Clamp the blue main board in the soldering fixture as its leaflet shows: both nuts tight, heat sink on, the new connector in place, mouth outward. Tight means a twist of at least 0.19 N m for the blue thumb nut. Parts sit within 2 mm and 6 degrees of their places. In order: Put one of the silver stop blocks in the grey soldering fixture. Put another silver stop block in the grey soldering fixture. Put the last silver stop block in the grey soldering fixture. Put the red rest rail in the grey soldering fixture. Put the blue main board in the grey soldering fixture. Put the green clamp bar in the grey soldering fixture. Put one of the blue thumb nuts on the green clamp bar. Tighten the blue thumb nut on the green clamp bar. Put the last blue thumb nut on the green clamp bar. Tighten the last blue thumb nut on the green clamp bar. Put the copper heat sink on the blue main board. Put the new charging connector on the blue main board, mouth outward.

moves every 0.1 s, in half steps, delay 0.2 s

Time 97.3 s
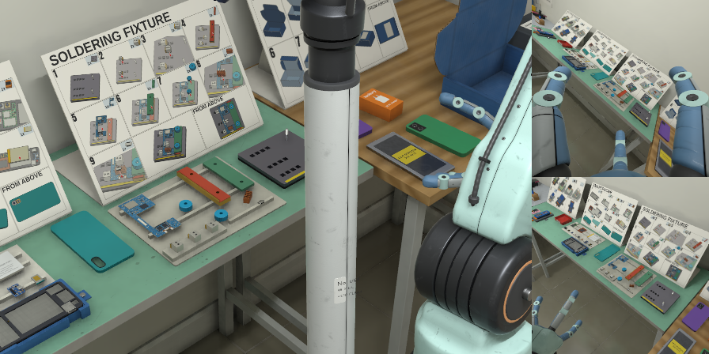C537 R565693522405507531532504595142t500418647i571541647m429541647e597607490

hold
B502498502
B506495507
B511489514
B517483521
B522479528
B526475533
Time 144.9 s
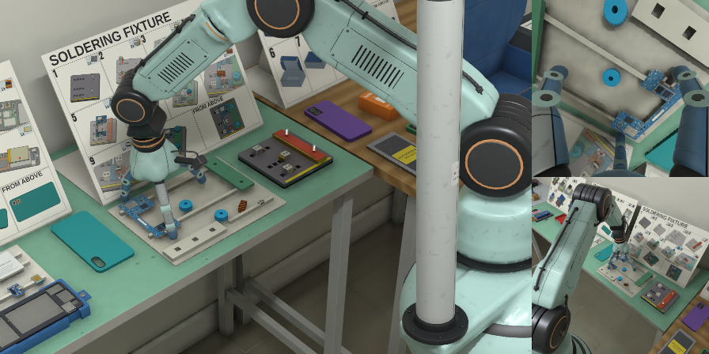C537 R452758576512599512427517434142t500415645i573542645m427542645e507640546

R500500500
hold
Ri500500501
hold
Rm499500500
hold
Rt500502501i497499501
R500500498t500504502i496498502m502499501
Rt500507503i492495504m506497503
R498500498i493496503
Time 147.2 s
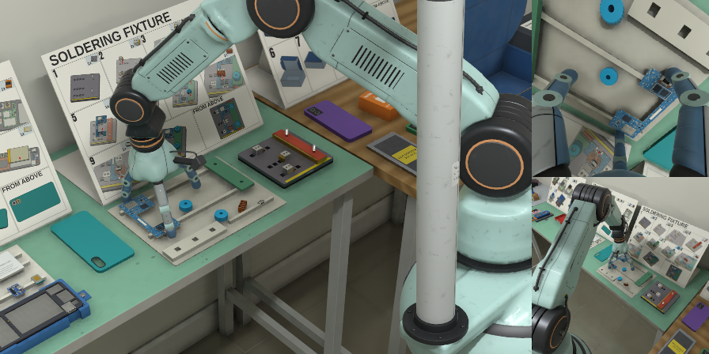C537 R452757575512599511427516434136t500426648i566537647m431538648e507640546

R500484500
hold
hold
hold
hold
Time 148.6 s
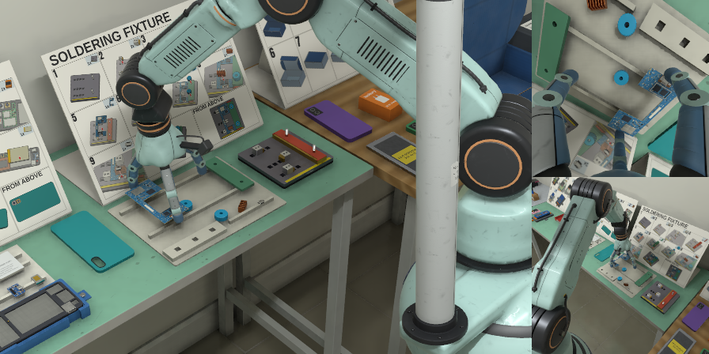C537 R459749580513598512427518434135t500427648i566536647m431538648e512632548

R588496565504500498500
R590498565
R590500567502500498500
R588500567504500498500
R588500567
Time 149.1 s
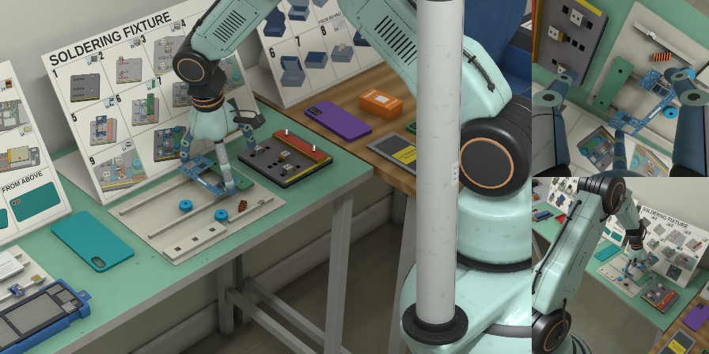C537 R483748599514598514427520434135t500427648i566536647m431538648e524624556

R590500567504500498500
R588500563
R580502557502500498500
R571506554
R553512541502500498500
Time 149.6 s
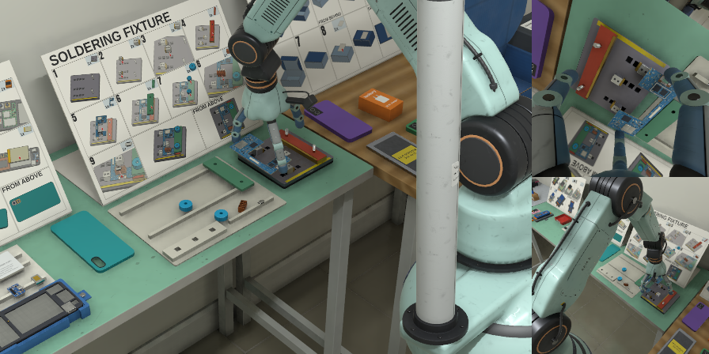C537 R507748617515598516428522435135t500427648i566536647m431538648e536621565

R536516526
R517512513502500500500
hold
hold
hold
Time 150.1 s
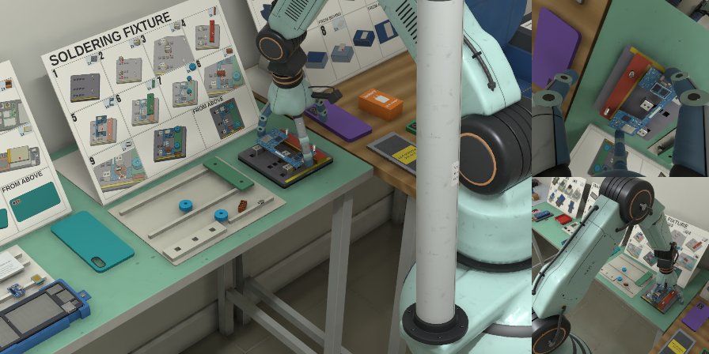C537 R515751623515597517428523435135t500427648i566536647m431538648e539623569

hold
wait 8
R502502502498500500500
R502506502
R500506500
R498504498
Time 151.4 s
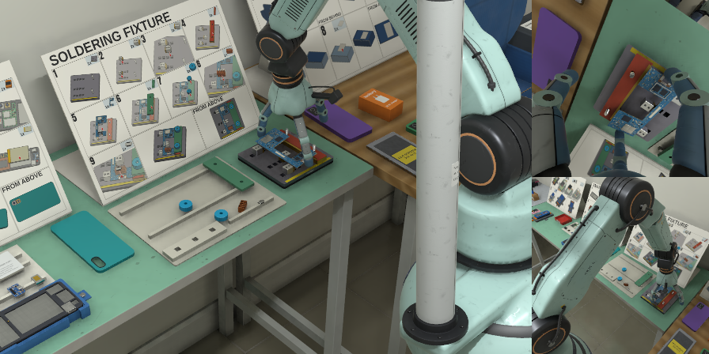C537 R516752623515597517428523435135t500427648i566536647m431538648e539623569

R498504498498500502500
R500508498494500506500
R502510502492500508500
R502510504491500511500
R502510502489500513500
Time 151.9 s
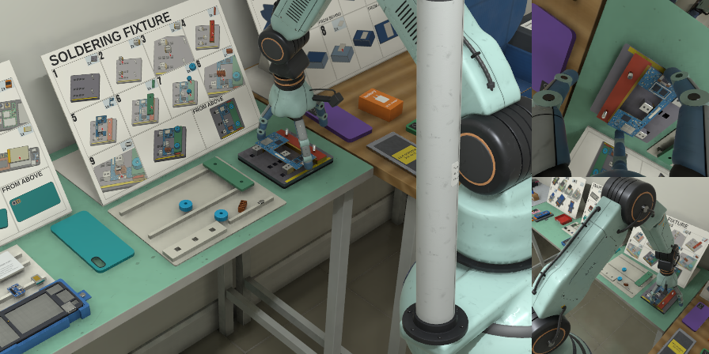C537 R516754623512598513427518434135t500427648i566536647m431537648e539624571

R504510502489500515500
R504510502489500515500
R504508502491500513500
R500506502494500506500
R498504502498500502500
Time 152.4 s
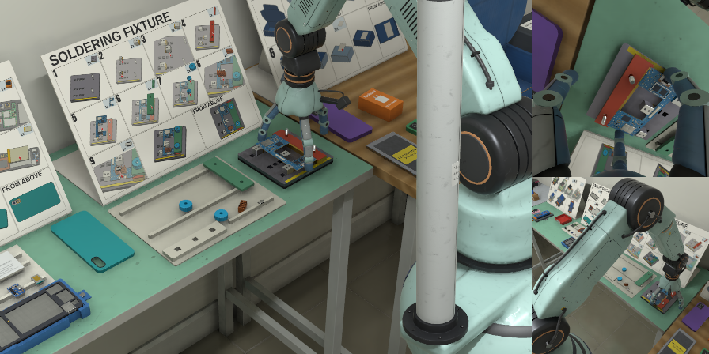C537 R516756624499600502426501433135t500427648i566536647m431537648e543625575

R500502502
hold
R502500500
Ri494499502
hold
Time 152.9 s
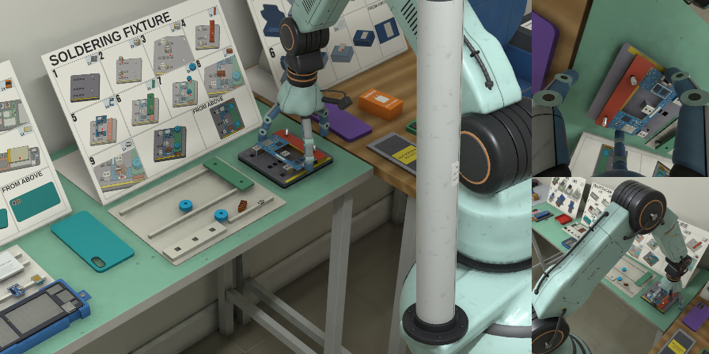C537 R516756624499600502426500433135t500427648i566536647m432537648e544626575

hold
hold
R500502500
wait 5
Rt500499499i496499501m504500501
R502502502t500495499i500502500m500502500
Rt500490497i505505498m496504497
R502500502t500490497i507505498m495504497
Rt500493498i507505497m496504497
R502496502m498502499
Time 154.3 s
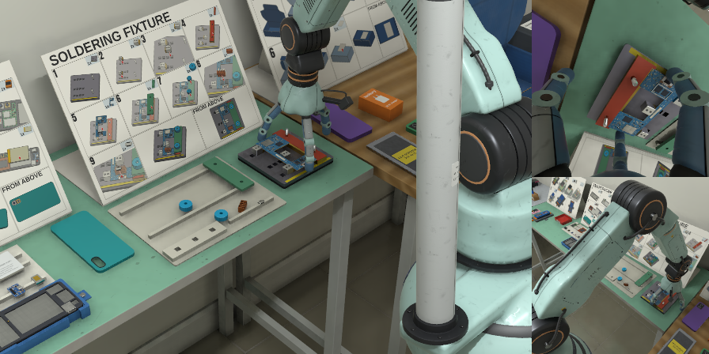C537 R517756624499600502426500433142t500418646i570540646m429541646e544626576

R500490502i501501500
R500484500
R500480500
R500480500
R500486500
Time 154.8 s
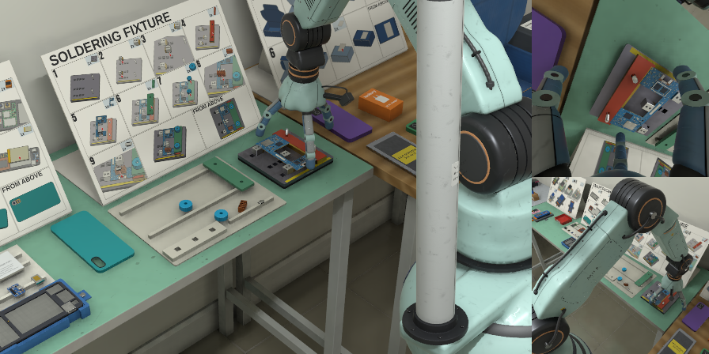C537 R517753624498600502426500433142t500415645i574543645m427543645e545624574

hold
hold
hold
R500494500500504500500t500506501i495497501m504497501
R498484498502508498500t500508501i493496501m510494501
R492480492504516496500t500506501i495497501m509495501
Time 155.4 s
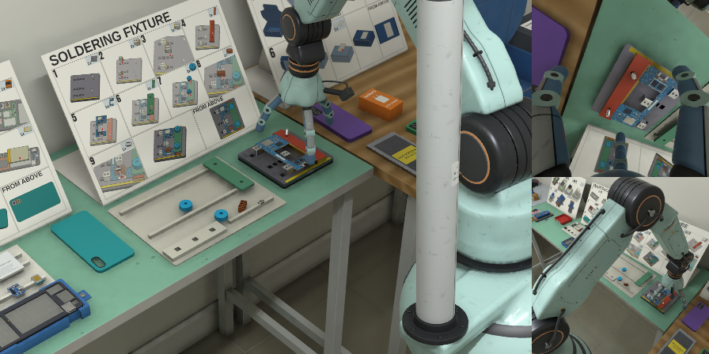C537 R517751624499600502426500433142t500415645i574543645m427543645e545623573

R483480489504526494500t500510500i491495500m509495500
R477482485506532492500t500510500i491495500m505497500
R473486482505536490500t500510500i490494500m509495500
R469492480503538490500t500507500i496498500m505497500
R467496480503538490500t500506500i492496500m509495500
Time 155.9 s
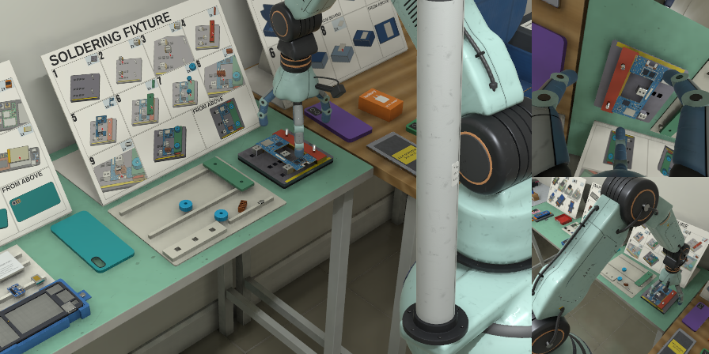C537 R513746622505600506413507451123t500430646i560535647m440535646e542620569

R469500480503538488500t500506500i491495500m505497500
R469502478501538488500t500506500i490494500m509495500
R467500478501538490500t500507500i491494500m505497500
R469500480501538490500t500507500i492495500m509495500
R469500480499538488500t500507500i491495500m510494500
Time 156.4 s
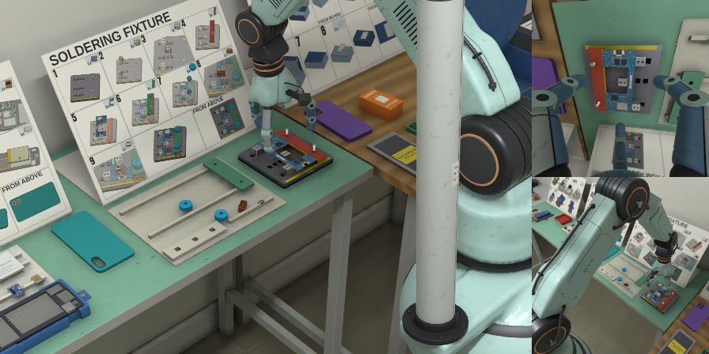C537 R504745616517598504403518486099t500440647i548528647m451529646e534624566

R469502480497538488500t500507500i492495500m511494500
R467502482497536490500t500507500i491495500m510494500
R469502480497538490500t500507500i492495500m508495500
R469500480497536490500t500511500m509495500
R469500482495536490500t500512500i491495500m508495500
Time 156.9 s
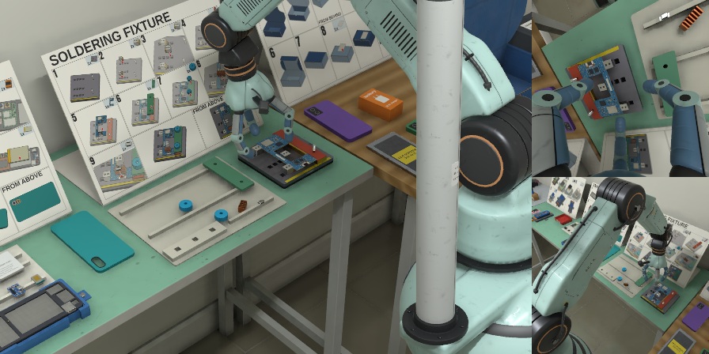C537 R496745610527596495406528521072t500451647i536521647m464521646e527631567

R469502482495538490500t500512500i490495500m509495500
R471504482495536490500t500512500i495497500m504498500
R475504483494532492500t500505500i496497500m504498500
R477506485494528494500t500505500
R481508487496524494500t500502499i495497498m504498499
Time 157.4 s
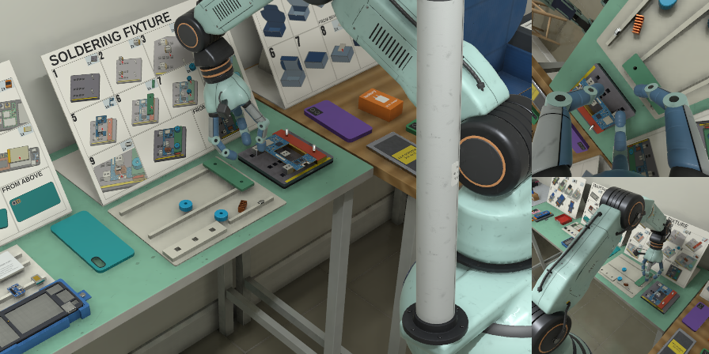C537 R488745604533593481422538550044t500469647i526515647m474515646e521640568

R483508489496518496500t500504498i493496497m506496498
R490510493498510498500t500502499i497499499m502499499
R494512496t500503499i496498499m504498499
hold
Rt500499501i504502501m497502501
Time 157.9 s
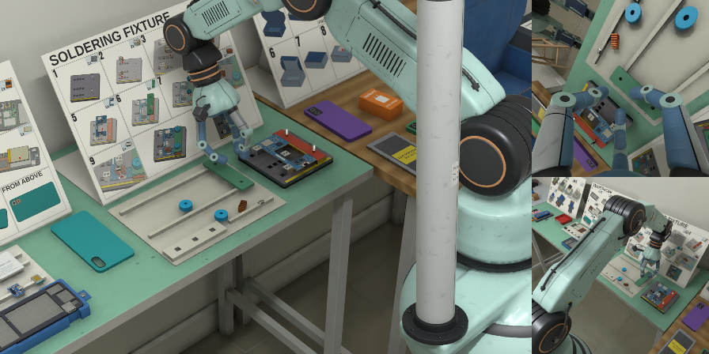C537 R483748601532591473433542561033t500473645i520511645m479512645e519646570

Ri505503502m496502502
hold
hold
hold
hold
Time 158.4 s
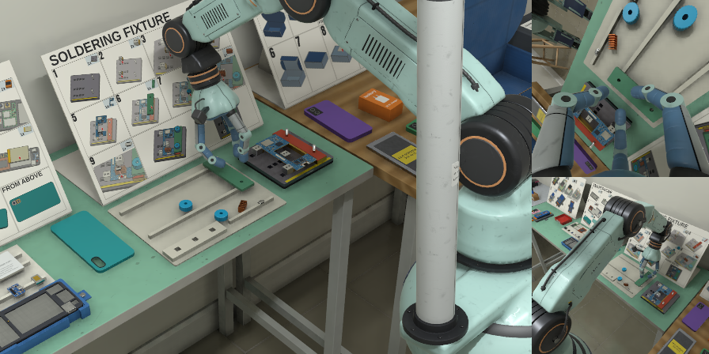C537 R483748601532591473433542561038t500472646i524514647m477514647e519646570

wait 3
R496514498500510500500
R494528496498518502500
R496532498498514502500
R498528500
R500516500
hold
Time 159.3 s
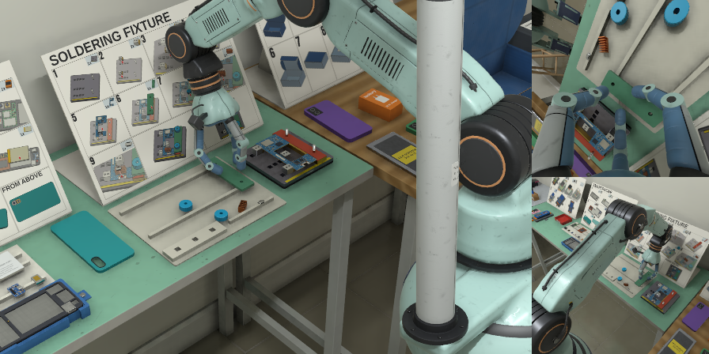C537 R482754600529591469438542566038t500472646i524514647m477514647e518650571

hold
R498500500i499500500m501499500
Rt500503499i495497498m505497498
R498500502t500506498i491495496m509495496
R498500502i492496497
R498500502t500505499i491495497m509495497
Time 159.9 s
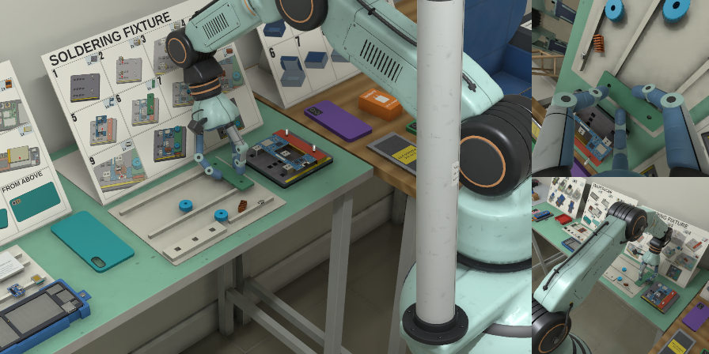C537 R482755600529591469438542566034t500474646i522512646m479512646e518651572

R498500502t500501500i494498498m506498498
R498500502t500502500i491497497m509497497
Rt500502499
Ri490497496
hold
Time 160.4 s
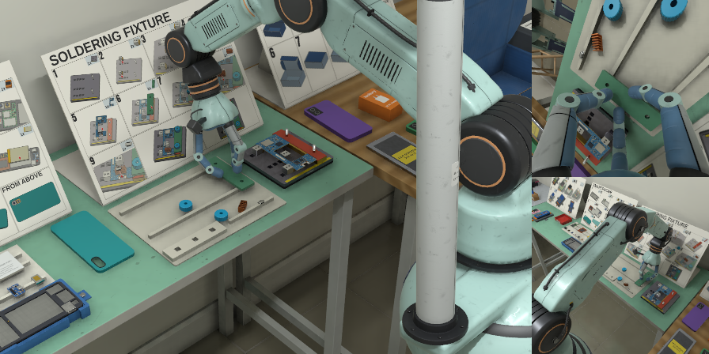C537 R481755601529591469438542566027t500479644i521509646m480509645e518651572

Rm510498496
hold
hold
R500498500
R500494500
R500486500
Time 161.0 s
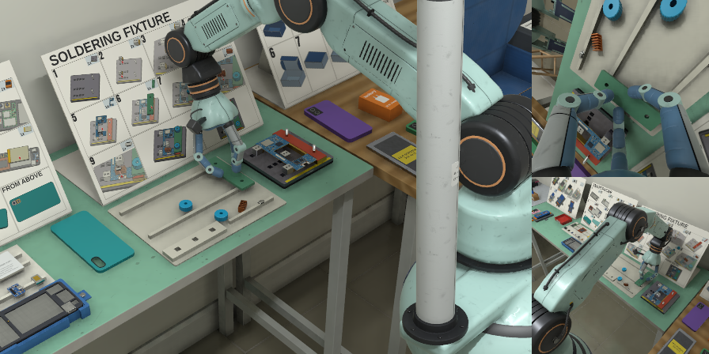C537 R481755601529591469438542566026t500481643i521509645m480508645e518651572

R500482500
R500488500
hold
hold
hold
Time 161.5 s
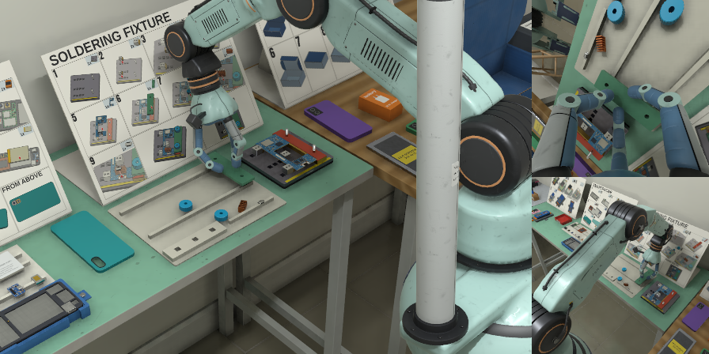C537 R481752601529591469438542566026t500481643i521509645m480508645e519649571

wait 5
R508472506
R521448515
R552452533
R581472549
R594486561
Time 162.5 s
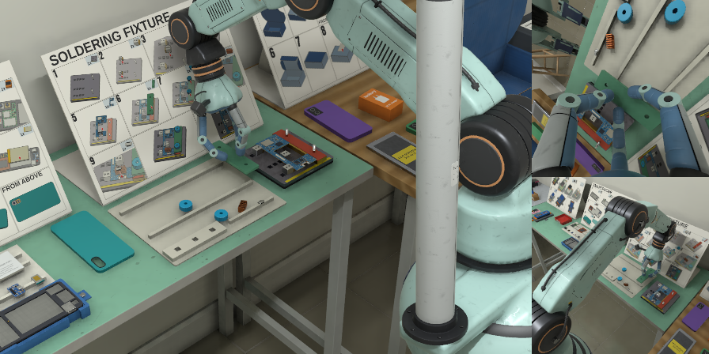C537 R490744606528591469438542566026t500481643i521509645m480508645e523643572

R598494562
R592500557502500500500
R581504551
R560512539
R540518526
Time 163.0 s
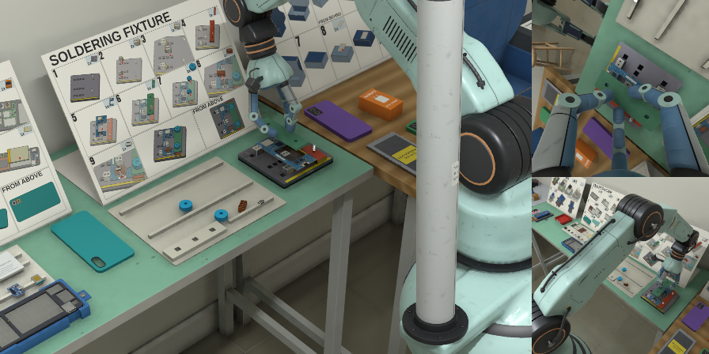C537 R512743621528591470438541567026t500481643i521509645m480508645e536638580

R519514511
R506504502
hold
R500500500
hold
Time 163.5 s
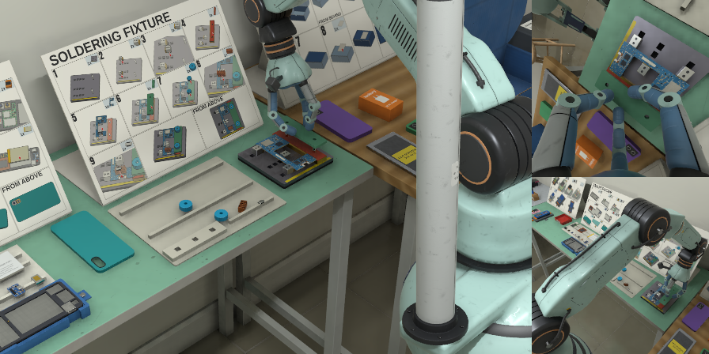C537 R518745624528591470438541567026t500481643i521509645m480508645e538639582

hold
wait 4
R500500500498500498500
R500500500494500496500
R498504500
R498508502
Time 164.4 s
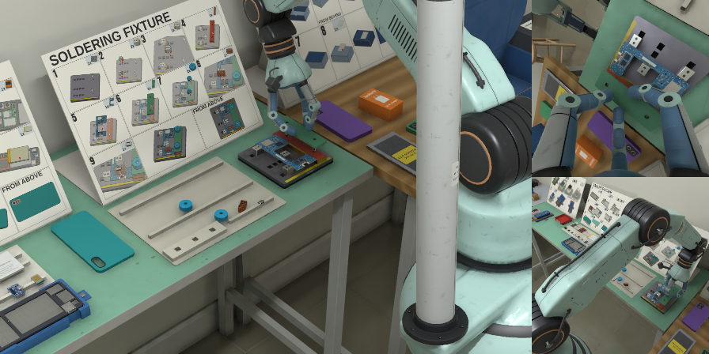C537 R518745624529590469438543566026t500481643i521509645m480508645e537641583

R500510500
R500508500
R500504500
R500504500
R500504500
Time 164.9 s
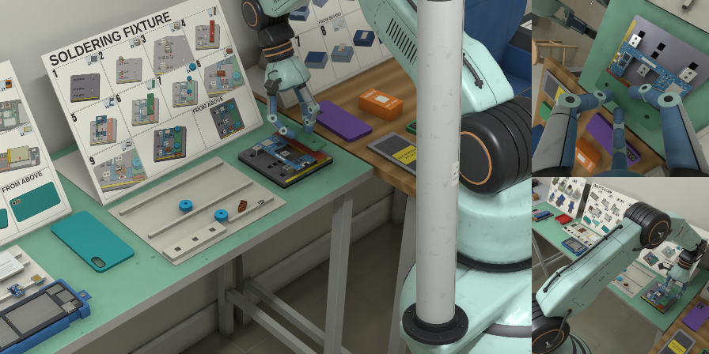C537 R518747624530590468439544566026t500481643i521509645m480508645e537643583

R500506500
R500508500
R500510500
R500512500
R500510500
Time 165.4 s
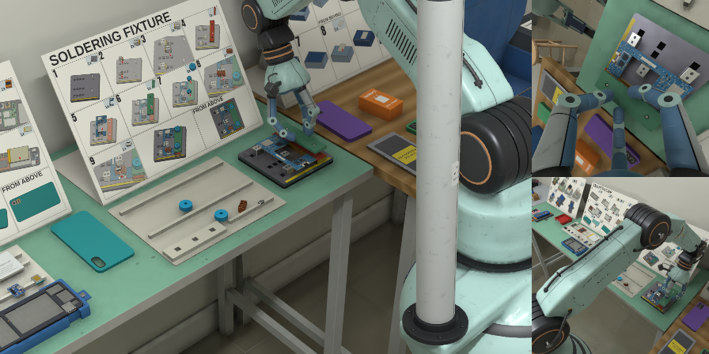C537 R518749624530590468439544566026t500481643i521509645m480508645e536644584

R500508500
R500508500
R500506500
hold
hold
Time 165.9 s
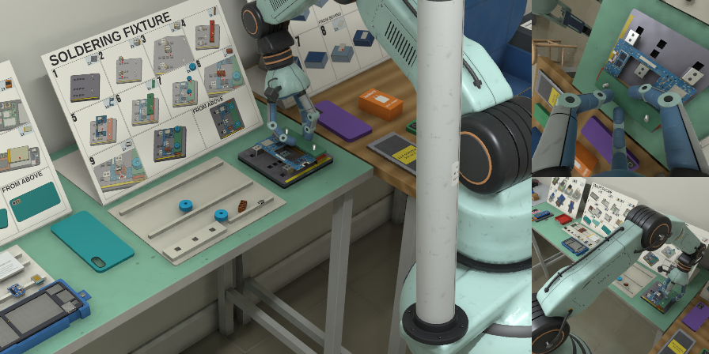C537 R518752624530590468439544566026t500481643i521509645m480508645e536646584

hold
Rt500499500i492499497m508499497
Rt500497502i495501499m504501499
Rt500495503i499503501m500504501
Rt500495503i501504501m499504501
R500494500i501504501m499505501
R500486500i501504501m498504501
R500480500m499502501
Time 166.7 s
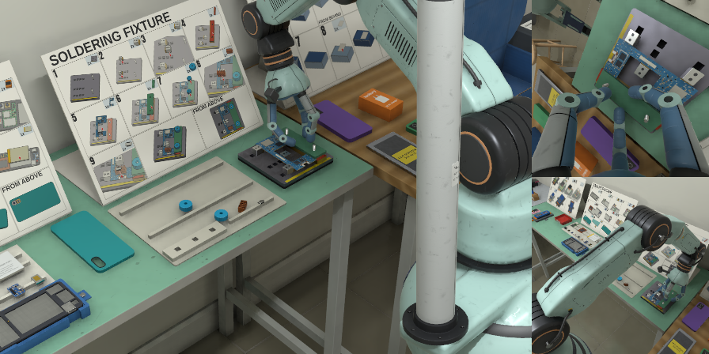C537 R518751624530590468439544566032t500476647i521511646m479511646e536645584

R500478500i500501500m499500500
R500484502i500499500m500499500
Ri500499500
R500498500
hold
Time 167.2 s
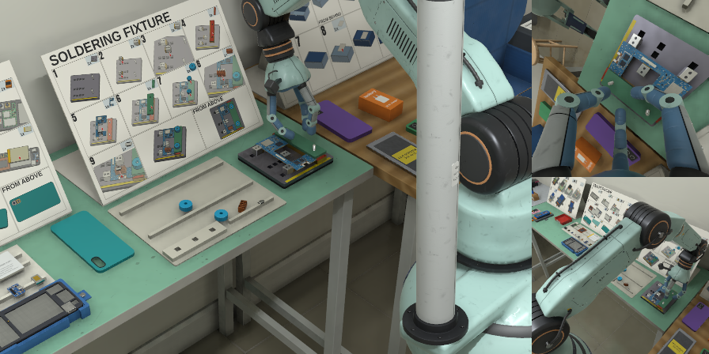C537 R518747624530590468439544566034t500475647i522513647m478513647e537643583

hold
R487500489500496502500
R466500472504488504500t500501500i499500500m501500500
R441500449508476508500
R420498433511464513500i499499500
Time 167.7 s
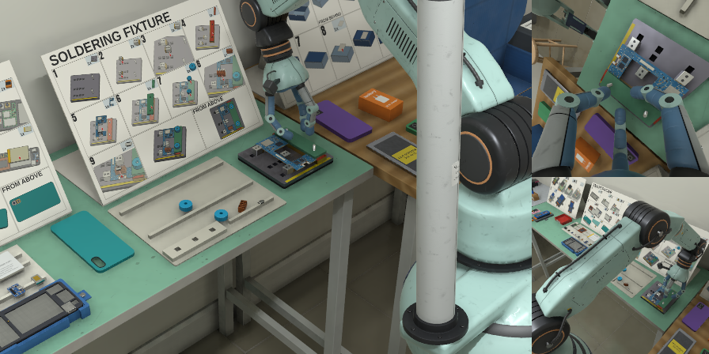C537 R514747621530591470435542563033t500475647i522512647m478512647e535641581

R409498423513456519500t500503499i496498499m503498499
R409498423511454519500t500501500i499499500m501499500
R407500421509454521500t500503499i497498499m503498499
R407500421507454522500t500500501i501500500m500500501
R409498421505452524500
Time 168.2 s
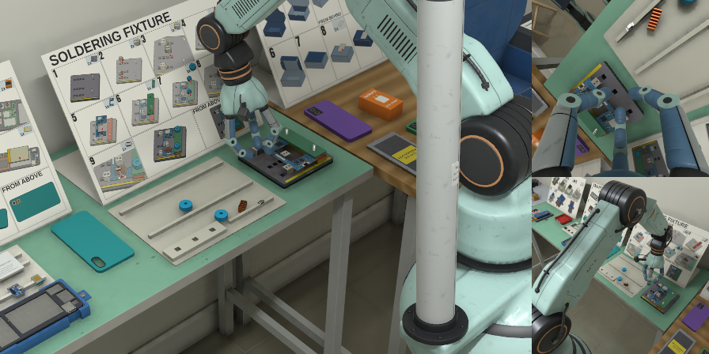C537 R490747602522597491410524536028t500478646i519511646m480511646e526630564

R411500423503454524500
R416504429503458522500t500499500
R426512436501462520500
R445520453499472514500
R466528472498484508500
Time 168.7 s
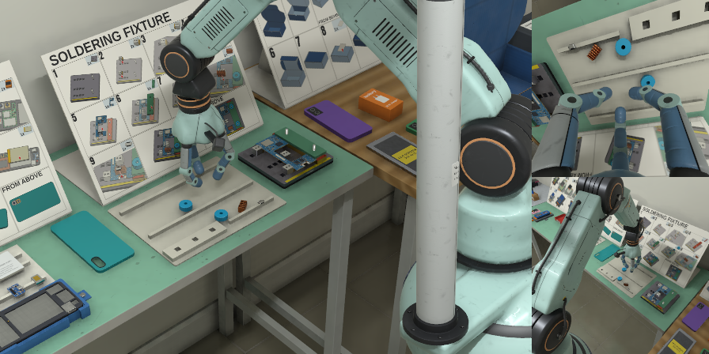C537 R465749580503600501400503493029t500477647i520511646m480512647e519627552

R481524485
R494510494498498502500
hold
hold
R500502500
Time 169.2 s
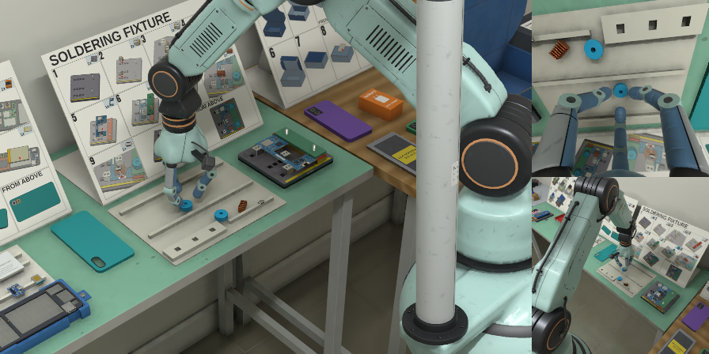C537 R461753577500600500401500487030t500477647i520511646m480512647e516629551

R500512500
R500522498
R500524498
R500520500
R502512500
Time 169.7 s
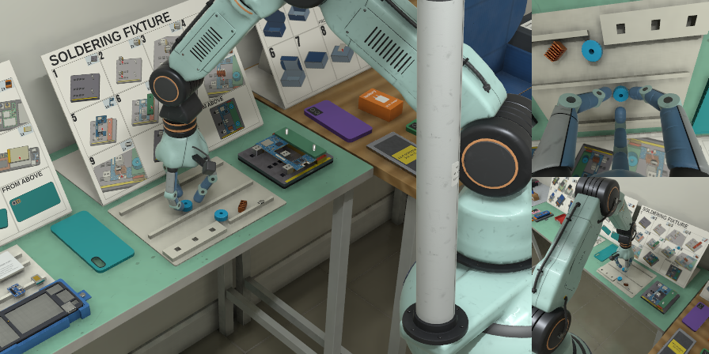C537 R461757577500600500401500488030t500477647i520511646m480512647e515632551

hold
R500500500
Rt500505500i496498501m505497500
hold
Rt500506500i496498500m506497499
Ri499499499m506497499
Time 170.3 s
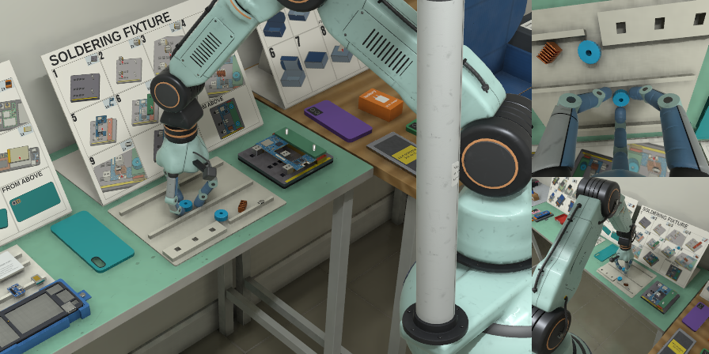C537 R461758577500600500401500488026t500479647i519511647m482510647e515633552

Rt500502499i497498499m502498499
Rt500505498i492495497m506496497
Rt500508496i487493495m509494495
Rt500507497i490495496m508495496
hold
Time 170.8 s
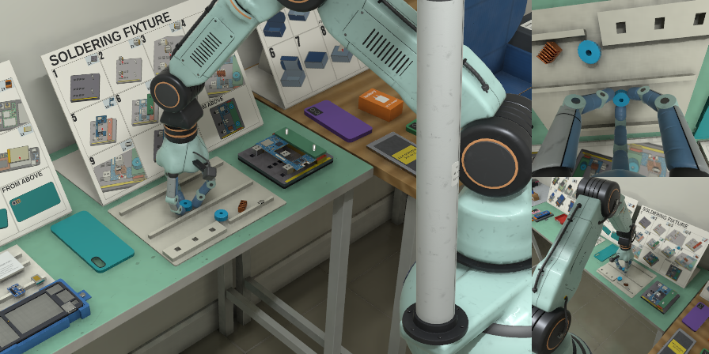C537 R461758577500600500401500488020t500482647i517510647m485509647e515632552

Rt500507497
Rm509495496
Ri491494495
Rm509495495
Ri490494495
Rt500508496
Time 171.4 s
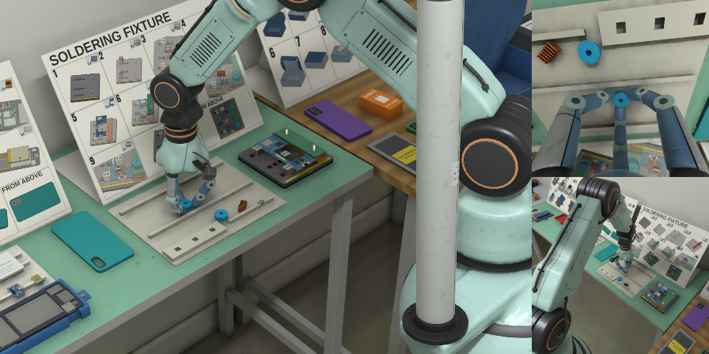C537 R461758577500600500401500488019t500482647i516509647m485508647e515632552

hold
R500498500i489494495m509494495
R500486500m510494495
R502472502500496502500
R521452513500478500500
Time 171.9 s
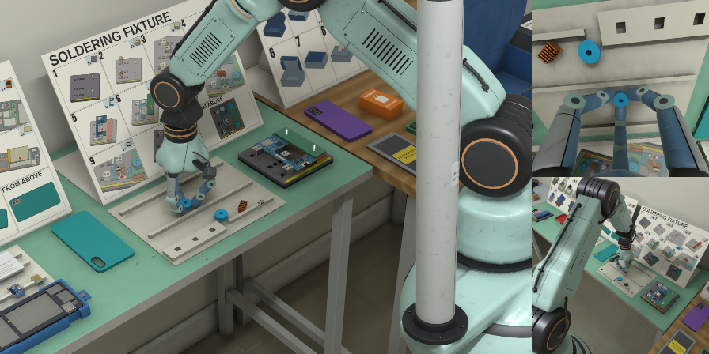C537 R461757577500600500401500488019t500482646i516509647m486508646e515632551

R544438527500458500500t500509496i488494494
R569452544500442500500m511493494
R590474557500430500500i488493494
R600490564500424500500
R600498562500424498500
